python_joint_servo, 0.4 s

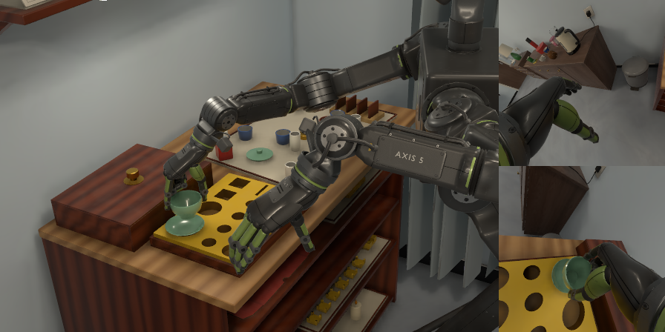R joints 67 3 -63 61 43 -65 24, 621 57 908, -1 0 -100, 88 47 -1, 48, tips 15 5 125, 15 91 127, 6 45 63, -10 43 56, -22 42 51. L joints 60 113 -47 123 84 -67 41, 342 490 1096, 0 0 -100, -92 -38 0, 96, tips 15 12 123, 21 -106 124, 4 -106 125, -13 -107 122, -28 -104 102. Torso joints 424. Base. Camera 185 1368 1750, 18 -86 -49, -98 -18 -6
right.servo_j([1.162, 0.056, -1.105, 1.072, 0.749, -1.131, 0.418])
right.gripper.move(0.048)
right.move_thumb(0.015, 0.005, 0.125)
right.move_index(0.015, 0.091, 0.127)
right.move_middle(0.006, 0.045, 0.063)
right.move_ring(-0.010, 0.043, 0.056)
right.move_little(-0.022, 0.042, 0.051)
left.servo_j([1.053, 1.968, -0.822, 2.139, 1.467, -1.177, 0.715])
left.gripper.move(0.096)
left.move_thumb(0.015, 0.012, 0.123)
left.move_index(0.021, -0.106, 0.124)
left.move_middle(0.004, -0.106, 0.125)
left.move_ring(-0.013, -0.107, 0.122)
left.move_little(-0.028, -0.104, 0.102)
torso.move(0.424)
base.move(0.000, 0.000, 0.000)

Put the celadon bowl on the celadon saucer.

right.servo_j([1.154, 0.015, -1.114, 0.997, 0.725, -1.082, 0.413])
right.gripper.move(0.033)
right.move_thumb(0.016, 0.021, 0.125)
right.move_index(0.016, 0.075, 0.128)
right.move_ring(-0.010, 0.042, 0.057)
right.move_little(-0.021, 0.042, 0.051)
left.servo_j([1.053, 1.968, -0.821, 2.140, 1.468, -1.177, 0.716])
